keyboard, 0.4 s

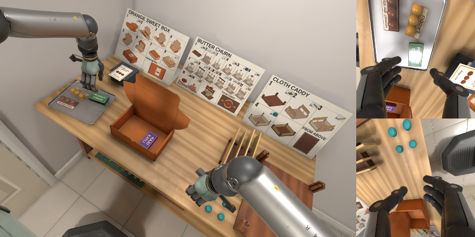R 206 658 204, 0 98 21, -68 16 -71, 34, tips 0 -27 145, 23 25 147, 0 25 146, -23 25 146. L -270 703 686, 1 100 -1, 28 0 96, 62, tips 0 41 145, 23 -39 147, 0 -39 146, -23 -39 147. Base. Camera 828, 15 79 59, 98 -19 0

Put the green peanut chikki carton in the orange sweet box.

L> a4 f58 w2 e2
